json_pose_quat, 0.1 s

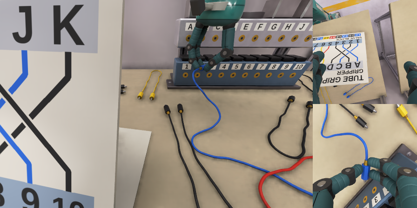R 498 -125 112, 2 2 -100, 77 64 2, 7, tips 0 -11 143, 12 12 145, -12 13 145. L 268 450 369, -1 1 -100, 30 95 1, 126, tips 0 75 145, 12 -74 147, -12 -74 147. Base. Head 0 36. Camera 198 1 201, 81 0 -58, 0 -100 0
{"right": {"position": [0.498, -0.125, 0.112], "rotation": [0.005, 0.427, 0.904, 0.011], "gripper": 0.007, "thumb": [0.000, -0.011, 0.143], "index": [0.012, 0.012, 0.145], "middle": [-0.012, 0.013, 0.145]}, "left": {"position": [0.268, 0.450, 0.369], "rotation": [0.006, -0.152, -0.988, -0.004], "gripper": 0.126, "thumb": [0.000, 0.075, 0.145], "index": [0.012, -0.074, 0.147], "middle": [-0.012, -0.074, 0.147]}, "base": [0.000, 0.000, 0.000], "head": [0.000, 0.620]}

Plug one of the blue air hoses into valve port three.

{"right": {"position": [0.496, -0.126, 0.113], "rotation": [0.005, 0.427, 0.904, 0.013], "gripper": 0.000, "thumb": [0.000, 0.002, 0.137], "index": [0.012, 0.000, 0.140], "middle": [-0.012, 0.001, 0.141]}, "left": {"position": [0.266, 0.449, 0.370], "rotation": [0.006, -0.152, -0.988, -0.005]}}
